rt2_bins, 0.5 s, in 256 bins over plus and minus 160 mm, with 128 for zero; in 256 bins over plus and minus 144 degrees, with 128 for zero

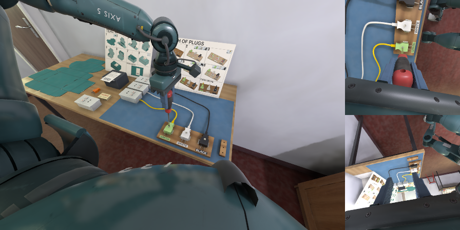R 456 -359 246, 1 66 -75, -100 0 -1, 44. L 387 168 195, 0 -2 -100, -99 11 -1, 33. Base. Head 23 49. Camera 101 30 482, 61 26 -75, 39 -92 0

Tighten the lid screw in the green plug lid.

0 128 128 128 128 128 128 152 128 129 123 128 128 98 254 128 128 128 128 128
